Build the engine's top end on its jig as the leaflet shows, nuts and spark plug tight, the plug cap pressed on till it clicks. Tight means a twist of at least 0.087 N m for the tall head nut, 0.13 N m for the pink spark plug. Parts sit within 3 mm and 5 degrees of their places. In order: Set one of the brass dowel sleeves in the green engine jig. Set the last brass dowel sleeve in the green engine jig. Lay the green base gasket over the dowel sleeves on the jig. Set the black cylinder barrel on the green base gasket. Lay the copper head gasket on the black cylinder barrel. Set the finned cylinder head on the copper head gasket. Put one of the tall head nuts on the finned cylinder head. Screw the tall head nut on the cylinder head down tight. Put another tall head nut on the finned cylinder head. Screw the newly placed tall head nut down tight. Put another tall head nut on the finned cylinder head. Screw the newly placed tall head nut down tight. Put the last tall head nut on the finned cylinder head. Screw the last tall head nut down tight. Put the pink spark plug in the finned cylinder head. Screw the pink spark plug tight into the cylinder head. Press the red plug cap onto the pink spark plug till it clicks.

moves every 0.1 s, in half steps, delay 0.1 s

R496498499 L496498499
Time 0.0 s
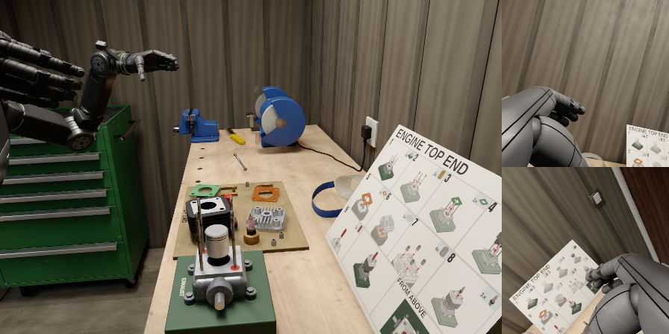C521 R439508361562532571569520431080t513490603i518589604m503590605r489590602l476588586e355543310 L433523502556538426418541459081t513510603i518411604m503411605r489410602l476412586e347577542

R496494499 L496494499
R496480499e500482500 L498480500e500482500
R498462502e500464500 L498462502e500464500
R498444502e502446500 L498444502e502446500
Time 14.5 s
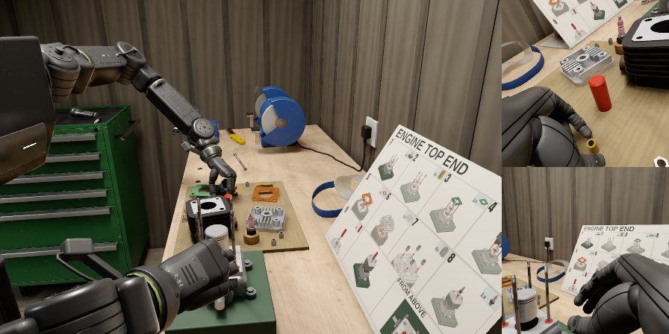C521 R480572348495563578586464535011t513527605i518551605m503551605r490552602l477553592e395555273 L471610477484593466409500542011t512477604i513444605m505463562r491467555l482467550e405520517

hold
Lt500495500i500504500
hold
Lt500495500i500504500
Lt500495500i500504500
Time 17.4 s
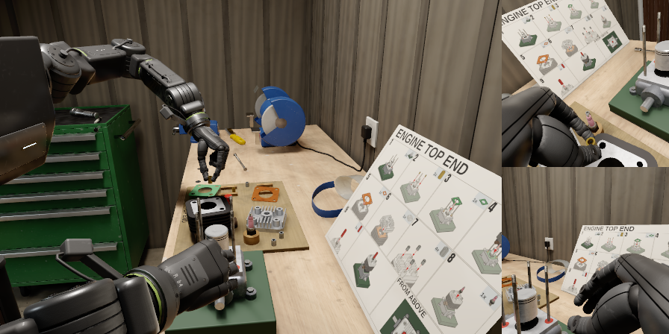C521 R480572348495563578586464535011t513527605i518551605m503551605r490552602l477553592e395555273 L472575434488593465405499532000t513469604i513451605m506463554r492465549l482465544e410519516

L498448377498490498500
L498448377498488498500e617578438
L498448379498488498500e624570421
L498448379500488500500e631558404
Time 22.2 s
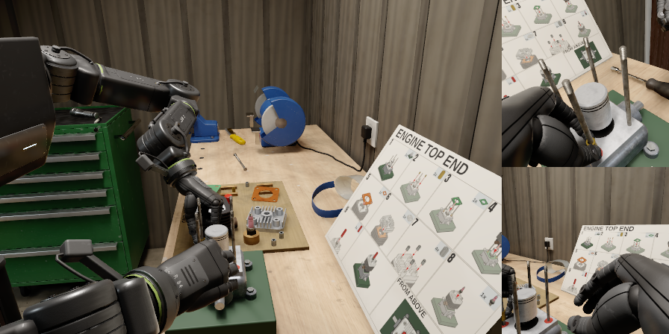C521 R480572348495563578586464535011t513527605i518551605m503551605r490552602l477553592e395556273 L473589390493591458402501518000t513469604i513451605m506463554r492465549l482465544e446544489

hold
hold
hold
hold
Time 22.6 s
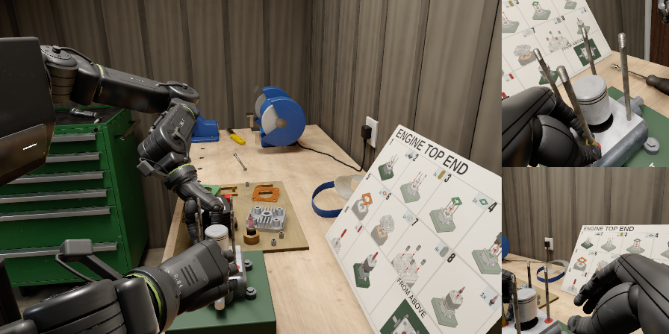C521 R480572348495563578586464535011t513527605i518551605m503551605r490552602l477553592e395556273 L472591391493591458402501518000t513469604i513451605m506463554r492465549l482465544e446544489

Lt501497499i501504499
Lt500499500i500501500
Lt500501500i500499500
Lt500502500i500498500
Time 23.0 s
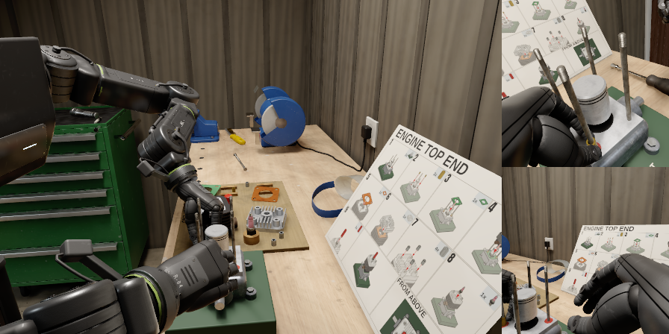C521 R480572348495563578586464535011t513527605i518551605m503551605r490552602l477553592e395556273 L473591391493591458402501518000t513470605i513450606m506463554r492465549l482465544e446544489

Lt500502500i500498500
Lt500503500i499497500
Lt500505500i499497500m500501502r500500502l500500501
Lm500501504r500502503l500500502
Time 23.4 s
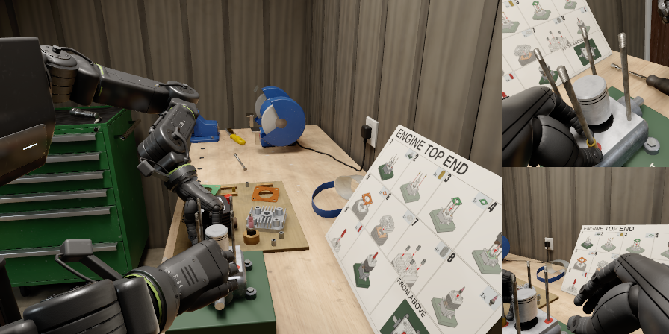C521 R480572348495563578586464535011t513527605i518551605m503551605r490552602l477553592e395556273 L473591391493591458402501518005t512472605i513447606m506463554r492465549l482465544e446544489

Lr500501505l501502504
Ll500501503
Lm500500502r500499503
Lr500500502l500500501
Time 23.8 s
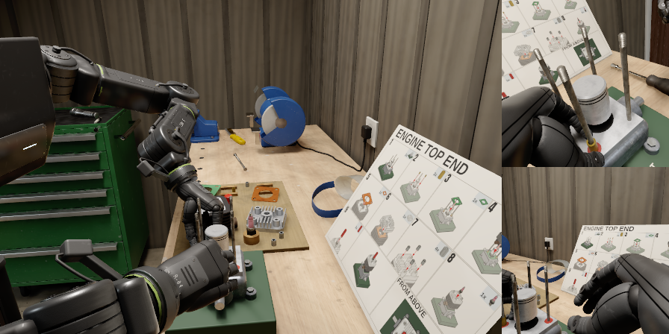C521 R480572348495563578586464535011t513527605i518551605m503551605r490552602l477553592e395556273 L473591391493591458402501518008t512476605i513446606m506464558r492466554l482466548e446544489

L498482500m500500502l500500501
L498450500l501501502
L498420500m499500502
L498402502
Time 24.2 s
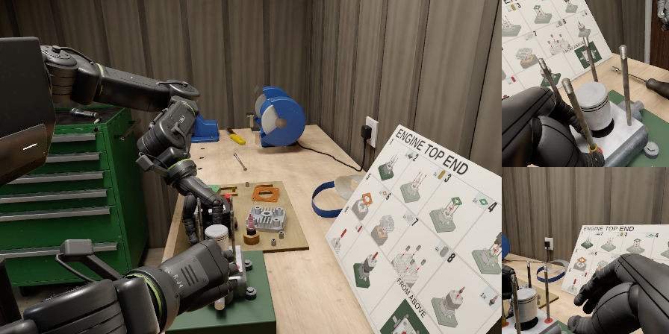C521 R480572348495563578586464535011t513527605i518551605m503551605r490552602l477553592e395556273 L473585390493590458402501518008t512476605i513446606m506464560r492467555l482467550e447542489

L498398502m500500502e516448501
L498396502m500499501e516446501
L498406500m500499501e516446499
L498424500
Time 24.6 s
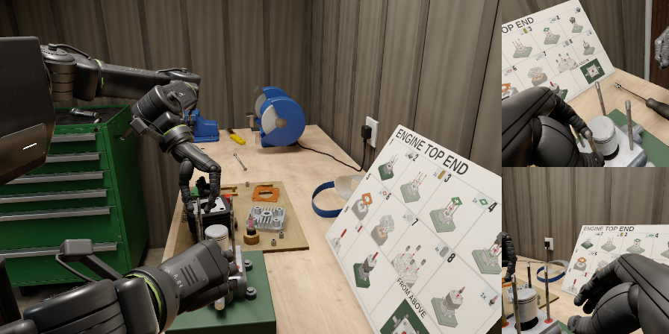C521 R480572348495563578586464535011t513527605i518551605m503551605r490552602l477553592e395555273 L473568391493591458402501518009t512476605i513446606m505464562r492467555l482467550e450533489

L498448500
hold
L498488502
hold
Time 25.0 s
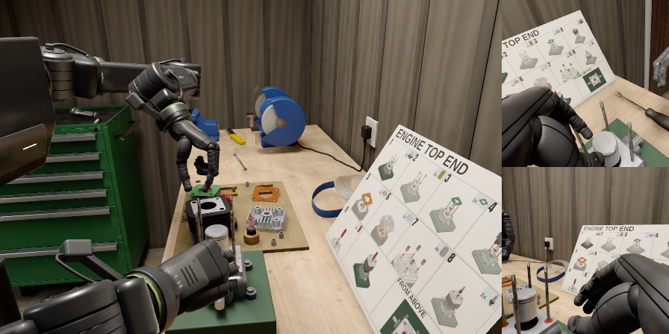C521 R480572348495563578586464535011t513527605i518551605m503551605r490552602l477553592e395556273 L472562390493591458402501518009t512476605i513446606m505463562r492467555l482467550e451530489

hold
hold
L502512541t500502500i500498500
L506526581
L508538614500502500500
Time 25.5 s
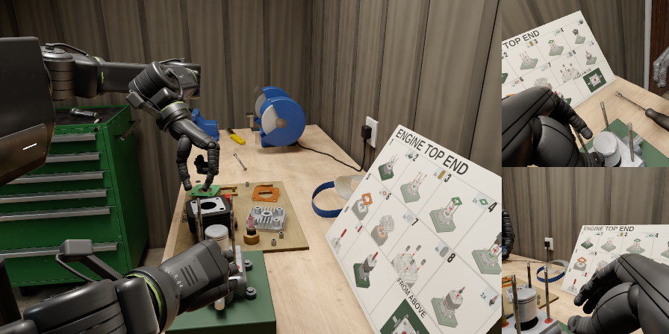C521 R480572347495562578586464535011t513527605i518551605m503551605r490552602l477553592e395556273 L473563393493591458402501518010t512477605i513445606m505463562r492467555l482467550e446529494

L507540626
L507540628502502500500
L509540626502502500500
L510540624504502499500
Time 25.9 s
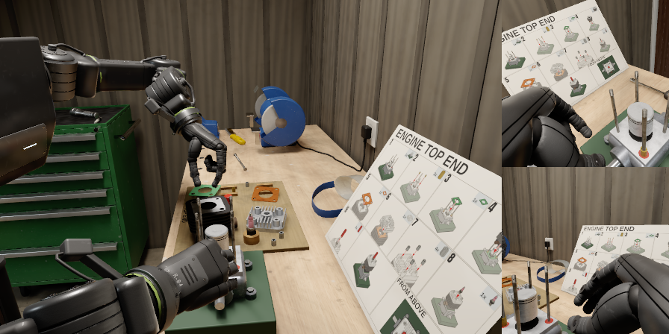C521 R480572348495563578586464535011t513527605i518551605m503551605r490552602l477553592e395556273 L474569414492591458402500519012t512478605i513444606m505463562r492467555l482467550e426526509

L510540622
L508540624502502498500
L508542624502502500500
L508540624502504500500
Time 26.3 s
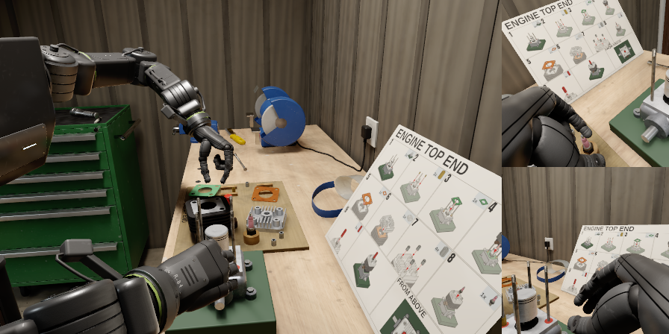C521 R480572348495563578586464535011t513527605i518551605m503551605r490552602l477553592e395556273 L476576434492591460402501521012t512478605i513444606m505463562r492467555l482467550e410520516

L510540624
L510540624502502498500
L510540624504502499500
L510540624e473494505
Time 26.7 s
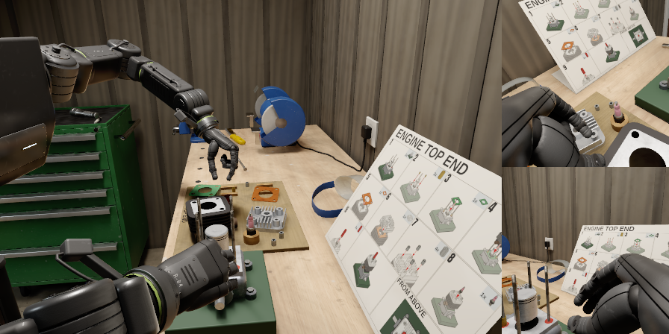C521 R480572348495563578586464535011t513527605i518551605m503551605r490552602l477553592e395556273 L478583455491591460403500522012t512478605i513444606m505463562r492467555l482467550e401516517

L509540626504502499500e477502504
L510540624
L508540624502504498500
L508540624
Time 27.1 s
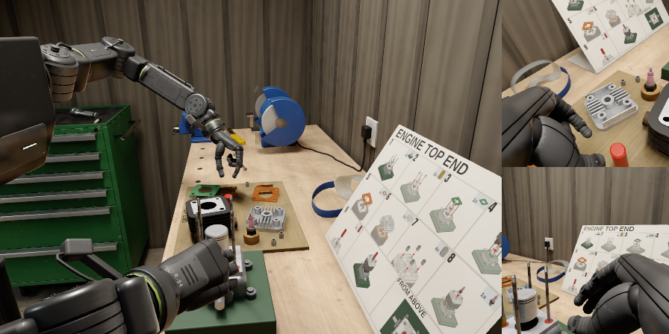C521 R480572348495563578586464535011t513527605i518551605m503551605r490552602l477553592e395556273 L480590476491592462403500523012t512478605i513444606m505463562r492467555l482467550e398516518

L507538620502504498500
L506532601
L505524576
L502514543
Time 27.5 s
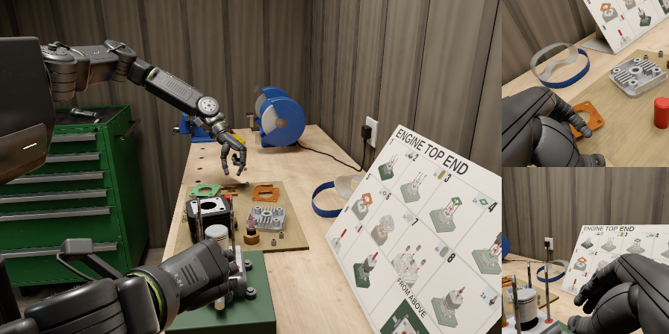C521 R480572348495563578586464535011t513527605i518551605m503551605r490552602l477553592e395556273 L481597495491592462403500525012t512478605i513444606m505463562r492467555l482467550e400519518

L500504520
hold
L498498500502500500500
hold
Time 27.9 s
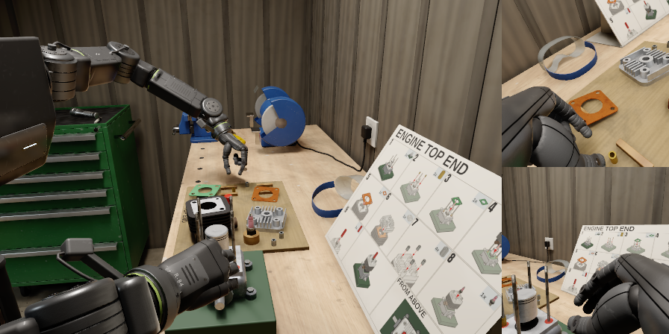C521 R480572348495563578586464535011t513527605i518551605m503551605r490552602l477553592e395556273 L481598499491592463403500525012t512478605i513444606m505463562r492467555l482467550e401519517

hold
hold
L496522489
L496544481
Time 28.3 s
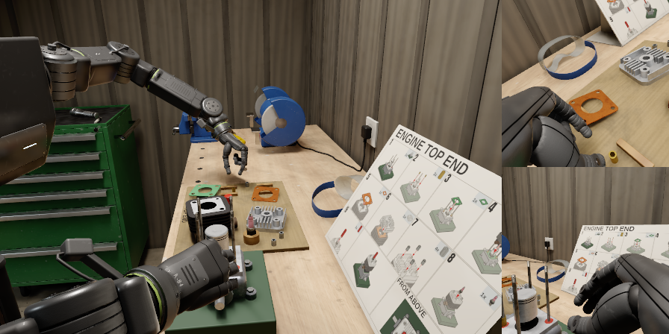C521 R480572348495563578586464535011t513527605i518551605m503551605r490552602l477553592e395556273 L481598499490593463403500525012t512478605i513444606m505463562r492467555l482467550e401519517

L494556478
L494552480
L495540487
L494528491
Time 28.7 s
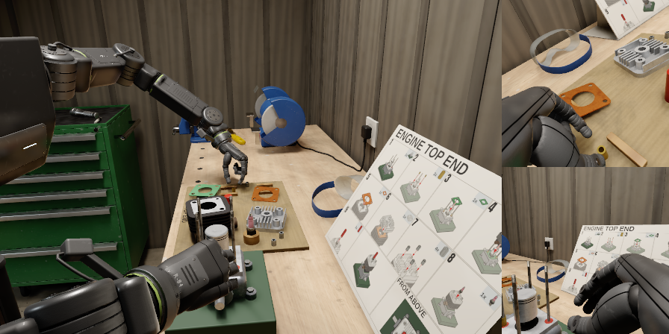C521 R480572348495563578587464535011t513527605i518551605m503551605r490552602l477553592e395556273 L481607496490593463403500525012t512478605i513444606m505463562r492467555l482467550e405521517

L495516493
hold
hold
hold
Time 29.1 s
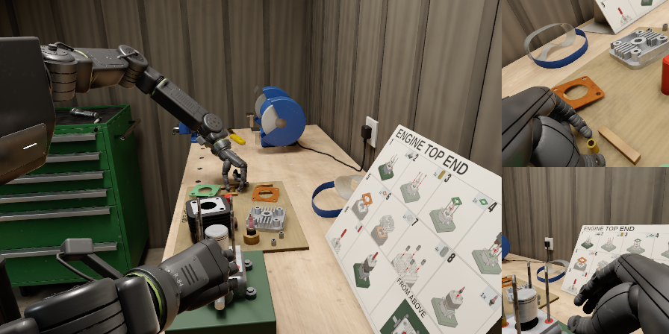C521 R480572348495563578586464535011t513527605i518551605m503551605r490552602l477553592e395556273 L481610495490593463403500525012t512478605i513444606m505463562r492467555l482467550e406522516

hold
hold
hold
L499496496
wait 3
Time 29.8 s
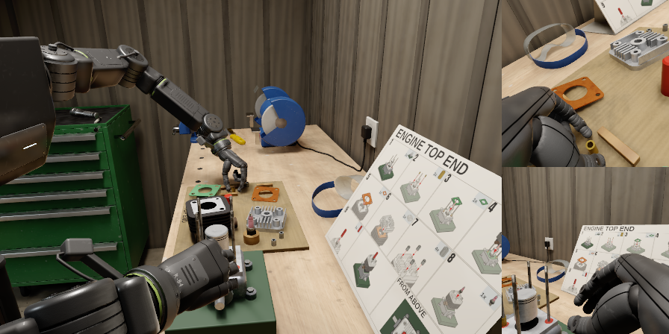C521 R480572348495563578586464535011t513527605i518551605m503551605r490552602l477553592e395556273 L481610494490593463403500525012t512478605i513444606m505463562r492467555l482467550e406522516

hold
L498500502
L497500504
hold
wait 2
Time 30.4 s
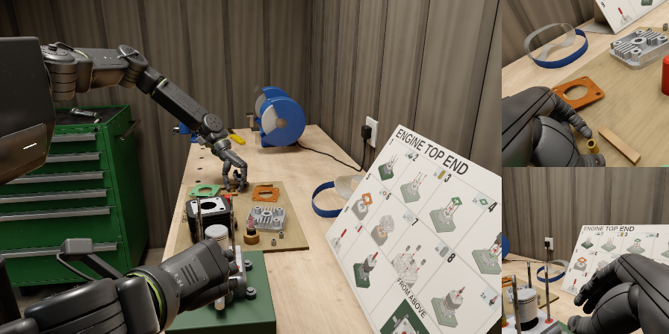C521 R480572348495563578586464535011t513527605i518551605m503551605r490552602l477553592e395556273 L481610495490593463403500525012t512478605i513444606m505463562r492467555l482467550e406522516

Lt500496500i500504500
Lt500494500i500506500
Lt500494500i500506500
Lt500495500i501507500
Lt500495500i501507500
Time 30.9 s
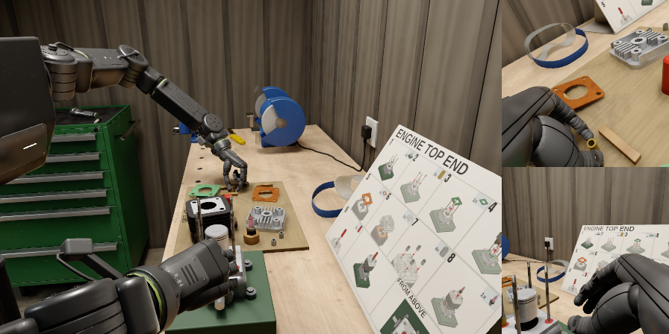C521 R480572348495563578586464535011t513527605i518551605m503551605r490552602l477553592e395556273 L481610495490593463403500525003t512472605i513450606m505463562r492467555l482467550e406522516

Lt500495500i501507499
Lt501496499i501506498
Lt501492496i501509496m500500497r500500498l500500498
Li501508497
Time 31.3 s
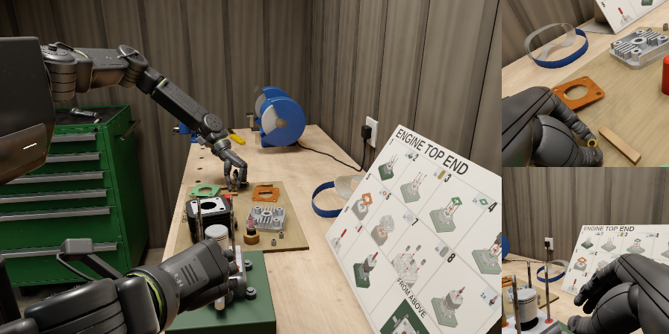C521 R480572348495563578586464535011t513527605i518551605m503551605r490552602l477553592e395556273 L481610495490593463403500525000t512471605i513453606m505463562r492467555l482467550e406522516

Lt501489497i502509497r500500497l501500498
L498494498t501490498m500500497l501500498
L497472493500502498500
L498446481500506498500i501510497m500500497r500500498l500500498
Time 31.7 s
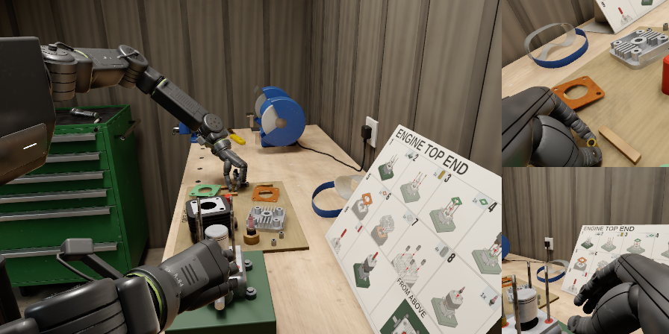C521 R480572348495563578586464535011t513527605i518551605m503551605r490552602l477553592e395556273 L481609495490593463403500525000t512470605i514453606m505463558r492467552l483467547e406522517

L501432445500516500500
L504432407500524500500m500500498r500500498
L508436379500532500500
L508440369500534500500t502490497m500499498r500499498l500499499
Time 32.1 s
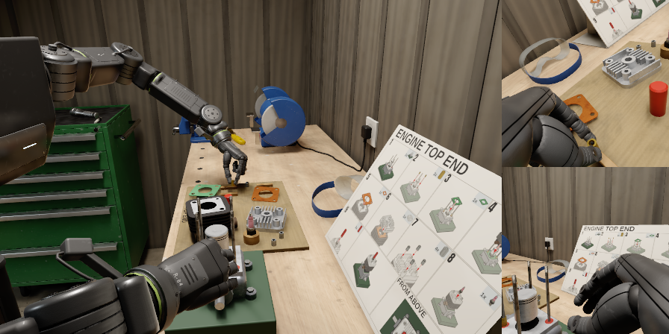C521 R480572348495563578586464535011t513527605i518551605m503551605r490552602l477553592e395556273 L481599485488593465406500534000t512470605i514453606m505463555r492467550l482467545e404520517

L508440367500536500500
L506440367500536500500
L506440367500536500500
L506440367500536500500
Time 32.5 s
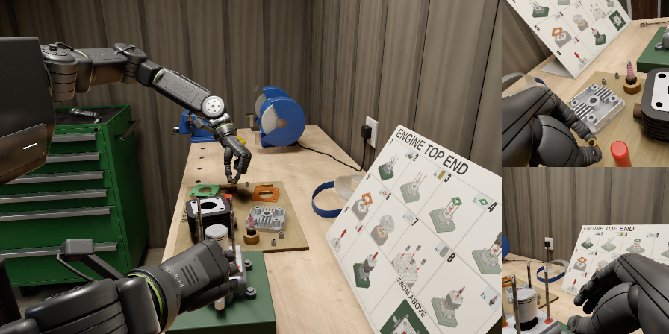C521 R480572348495563578586464535011t513527605i518551605m503551605r490552602l477553592e395556273 L483590464481593469415500552000t512470605i514453606m505462554r492466549l482466545e410521516

L506440367498534500500r499499499l500499499
L506440369498534500500e581508471
L506440369498534500500
L506438367500536500500
